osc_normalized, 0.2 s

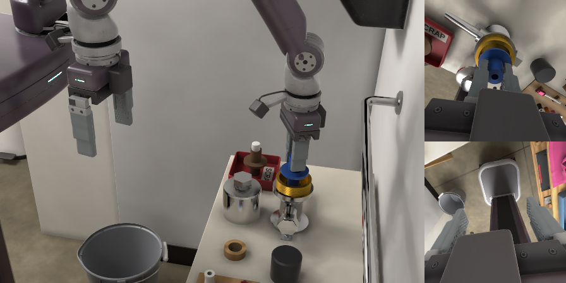R 285 12 318, 0 0 -100, 0 -100 0, 94. L 522 298 156, 1 0 -100, 55 -83 1, 23. Camera 731 -605 758, -34 78 -52, 92 40 1

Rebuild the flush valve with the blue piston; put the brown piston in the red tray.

[0.000, 0.000, 0.000, 0.000, 0.000, 0.000, -1.00, 0.002, 0.000, -0.002, 0.000, 0.000, 0.000, 1.00]
